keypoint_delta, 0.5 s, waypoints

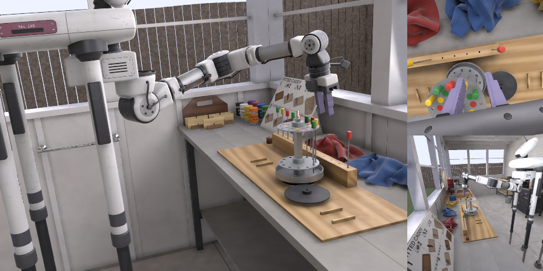R 376 279 1224, 17 98 6, 34 0 -94, 34. Base. Camera 1376, -2 26 97, 100 8 0

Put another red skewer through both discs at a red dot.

R559524452504501499497501497 B500500500
